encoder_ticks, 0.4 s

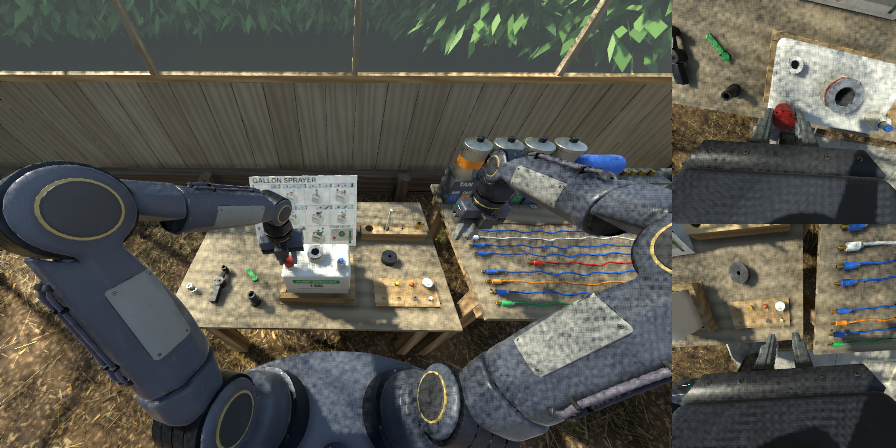R joints 17 15 6 92 -22 70 -4, 438 -356 307, 0 1 -100, 0 -100 -1, 22. L joints -10 27 4 110 -28 51 39, 416 144 212, 0 0 -100, 10 -99 0, 30. Torso joints 506. Base. Head 0 49. Camera 51 -1 797, 66 0 -75, 0 -100 0
2242,2218,2119,3097,1795,2849,2005,22,1933,2353,2099,3303,1735,2634,2491,30,506,0,0,2048,2048,2603

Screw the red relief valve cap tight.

2241,2217,2119,3097,1795,2849,2006,22,2028,2361,2219,3308,1667,2650,1936,1,506,0,0,2048,2048,2603
